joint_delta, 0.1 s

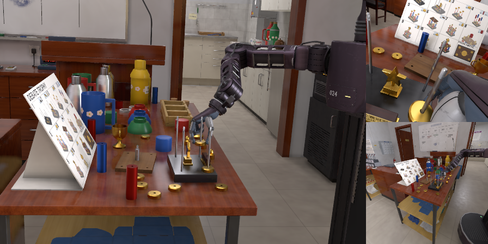R joints 89 55 -112 113 35 -56 117, 538 -182 844, 17 33 -93, 88 -47 -1, 19, tips 14 17 104, 12 60 105, 5 37 55, -8 36 48, -18 35 44. Torso joints 607. Base. Camera 1244 1039 1245, -45 -86 -23, -89 45 5

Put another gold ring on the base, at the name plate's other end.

R457488497475452519527485t501508498i502493499m500500499r500500499l500500500 T498 B500500500
